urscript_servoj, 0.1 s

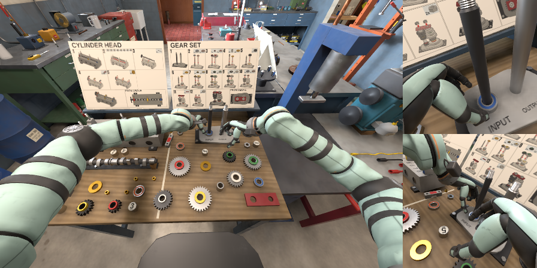R joints 43 52 -32 115 85 -72 65, 480 -106 134, -17 47 -87, 94 34 1, 37, tips 13 5 105, 12 73 105, 5 37 62. L joints 78 32 -78 78 57 -46 103, 609 -33 63, 0 -51 -86, -100 0 0, 33, tips 13 -8 104, 13 -70 105, 5 -37 62. Torso joints 245. Base. Head -1 41. Camera 142 -4 549, 66 -2 -75, -2 -100 0
servoj([0.7514, 0.9088, -0.5542, 2.0154, 1.4908, -1.2560, 1.1370]) # right
rq_move(137) # right
set_thumb([0.013, 0.005, 0.105]) # right
set_index([0.012, 0.073, 0.105]) # right
set_middle([0.005, 0.037, 0.062]) # right
servoj([1.3591, 0.5607, -1.3631, 1.3627, 1.0017, -0.7983, 1.8051]) # left
rq_move(150) # left
set_thumb([0.013, -0.008, 0.104]) # left
set_index([0.013, -0.070, 0.105]) # left
set_middle([0.005, -0.037, 0.062]) # left
set_torso([0.245])
set_base([0.000, 0.000, 0.0000])
set_head([-0.0225, 0.7204])

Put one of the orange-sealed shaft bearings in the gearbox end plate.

servoj([0.7779, 0.8265, -0.6054, 2.0779, 1.3871, -1.3210, 1.2880]) # right
set_thumb([0.012, 0.005, 0.104]) # right
set_index([0.012, 0.074, 0.105]) # right
servoj([1.3921, 0.6517, -1.3782, 1.4370, 1.0646, -0.7942, 1.7867]) # left
rq_move(151) # left
set_base([0.000, 0.000, -0.0002])
